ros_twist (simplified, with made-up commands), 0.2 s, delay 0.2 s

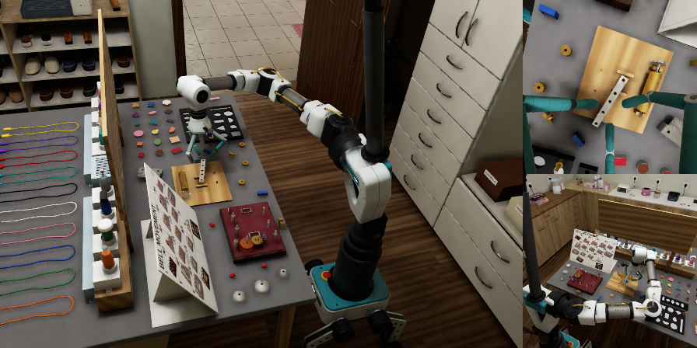R 560 -353 67, -2 13 -99, 98 -20 -5, 44, tips 0 -28 168, 25 15 168, -24 14 168. Base. Camera 758 982 1228, -23 -71 -67, -96 26 6

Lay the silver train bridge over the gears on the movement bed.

twist: {linear: {x: 0.001, y: -0.002, z: -0.005}, angular: {x: 0.01, y: -0.01, z: -0.04}}
gripper: {position: 0.042}
thumb: {thumb_x: 0.000, thumb_y: -0.005, thumb_z: 0.003}
index: {index_x: 0.008, index_y: 0.006, index_z: 0.006}
middle: {middle_x: -0.018, middle_y: 0.009, middle_z: 0.009}
cmd_vel: {linear: {x: 0.000, y: 0.000}, angular: {z: 0.00}}
